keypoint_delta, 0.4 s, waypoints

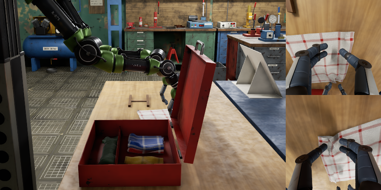R 167 503 1438, 0 100 0, -100 0 0, 30, tips 0 -24 146, 12 23 146, -12 23 147. L 142 488 1642, 0 100 0, 100 0 0, 30, tips 0 24 145, 12 -23 147, -12 -23 147. Base. Camera 545, 0 27 96, 100 0 0

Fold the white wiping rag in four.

R474469500496501504505501495t500500500i500500500m500500500 L466485497504499509496499491t500500500i500500500m500500500 B500500500
